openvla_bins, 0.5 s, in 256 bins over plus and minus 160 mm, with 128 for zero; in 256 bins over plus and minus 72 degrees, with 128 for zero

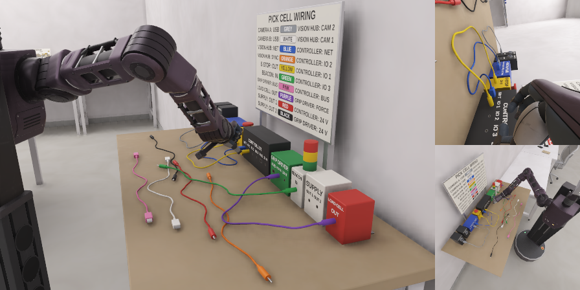R 63 7 1065, 61 55 57, -23 -56 79, 10, tips 14 24 91, 14 55 92, 5 37 62, -9 34 56, -18 33 50. Base. Camera 417, -2 -95 -30

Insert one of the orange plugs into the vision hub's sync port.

111 126 118 121 151 165 36 128 128 128 128 128 128 128 128 128 128 128 128 128 128 128 128 128 128
